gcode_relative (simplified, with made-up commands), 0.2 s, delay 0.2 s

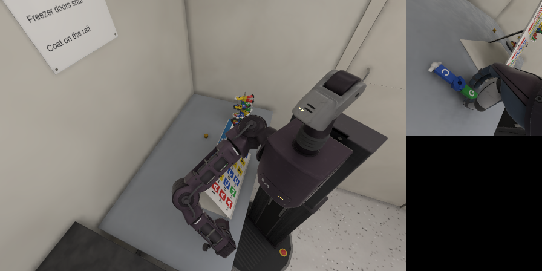R 275 -82 777, -1 0 -100, -54 -84 0, 30, tips 13 18 104, 20 60 105, 5 61 105, -8 34 55, -18 33 50. Base. Camera 442 99 1752, -35 -55 -76, -81 59 -5

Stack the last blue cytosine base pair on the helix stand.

G91 G1 X0.0 Y0.0 Z0.0 A0.0 B0.0 C0.0 S25.4
M100 (thumb) 0.4 5.0 0.0
M100 (index) 0.1 -4.4 0.1
M100 (middle) -0.1 -4.0 0.1
